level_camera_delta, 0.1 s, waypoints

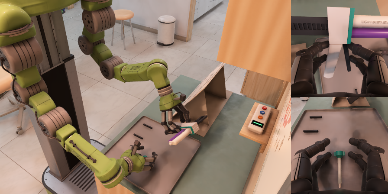R 6 805 643, 46 53 71, 84 0 -55, 41, tips 19 -28 147, 18 29 146, -18 28 147, -18 -28 146. L 143 714 711, 37 80 -48, -72 -8 -69, 34, tips 18 22 145, 18 -27 147, -18 -36 147, -18 30 145. Base. Camera 1597, 0 61 79, 100 0 0

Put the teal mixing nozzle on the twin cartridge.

R500500500499499500488t500507500i500493500m500494500r500507500 L500500500500501500485t500474488i500543479m498545481r498462484 B500500500
